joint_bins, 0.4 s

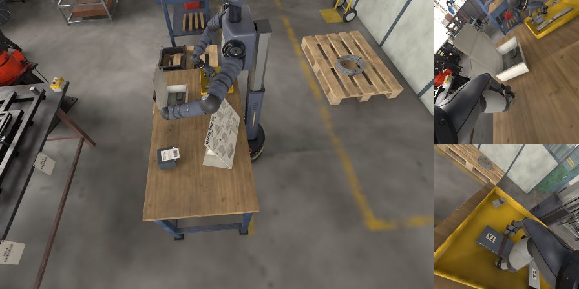R joints 24 51 -70 109 73 -92 -123, 222 -239 18, -1 0 -100, -100 4 1, 63, tips 15 8 125, 24 86 125, 7 86 125, -10 40 66, -21 39 59. L joints 93 66 -123 93 -47 42 102, 475 315 167, 0 0 -100, -23 97 0, 0, tips 34 -65 101, 20 -42 63, 5 -41 64, -10 -37 59, -22 -38 54. Torso joints 822. Base. Camera 185 1219 1280, 2 -53 -85, -100 6 -6

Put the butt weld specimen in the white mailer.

128 128 128 129 128 128 128 57 130 153 124 127 115 127 127 115 125 128 128 126 128 128 126 128 128 128 129 128 128 128 0 128 128 128 128 128 128 128 128 128 128 128 128 128 128 128 128 128 128 128
